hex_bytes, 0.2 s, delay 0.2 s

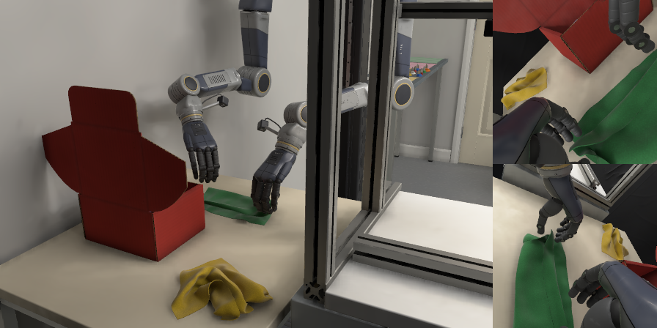R -114 467 1226, 0 100 0, 42 0 -91, 39, tips 15 20 124, 21 74 126, 4 74 125, -13 74 122, -27 76 110. L 39 514 1127, 0 100 0, 67 0 74, 30, tips 15 -24 125, 21 -69 125, 4 -70 125, -13 -70 122, -28 -72 110. Base. Camera 549, -1 34 94, 100 3 0

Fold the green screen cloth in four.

8008008008008008009698008008008008008008008008008008008008008008007FF7FE808800800800BA87FE7DA7FF8008288007FF8258008008257FF80C824800800800800
